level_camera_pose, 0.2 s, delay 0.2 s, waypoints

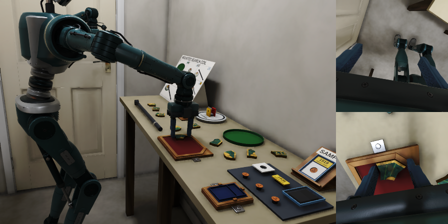R 69 365 935, -1 100 -1, 93 1 36, 57. L -455 115 1634, 1 100 1, 57 1 -82, 110. Base. Camera 392, 1 29 96, 100 -5 0
R517591484499600499593501536057 L386529659501600501557501418110 B500500500

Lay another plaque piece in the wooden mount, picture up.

R518586487500600499597501525057 L386529659500600500557500418110
